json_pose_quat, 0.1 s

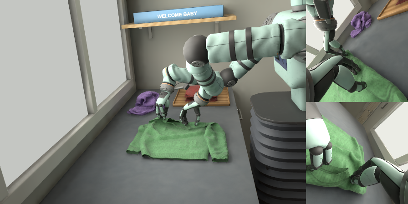R 546 -88 827, 0 1 -100, 50 87 1, 0, tips 13 34 105, 18 39 104, 3 41 106. L 424 -68 809, 0 0 -100, -97 26 0, 30, tips 12 -18 104, 18 -60 105, 3 -61 105. Base. Camera 329 1025 1290, 21 -92 -32, -98 -20 -9
{"right": {"position": [0.546, -0.088, 0.827], "rotation": [0.002, -0.257, -0.966, -0.005], "gripper": 0.000, "thumb": [0.013, 0.034, 0.105], "index": [0.018, 0.039, 0.104], "middle": [0.003, 0.041, 0.106]}, "left": {"position": [0.424, -0.068, 0.809], "rotation": [0.002, -0.609, 0.793, 0.001], "gripper": 0.030, "thumb": [0.012, -0.018, 0.104], "index": [0.018, -0.060, 0.105], "middle": [0.003, -0.061, 0.105]}, "base": [0.000, 0.000, 0.000]}

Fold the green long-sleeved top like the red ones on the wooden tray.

{"right": {"thumb": [0.019, 0.074, 0.078], "index": [0.013, 0.013, 0.087], "middle": [0.005, 0.026, 0.097]}, "left": {"position": [0.423, -0.069, 0.806], "middle": [0.002, -0.061, 0.105]}}
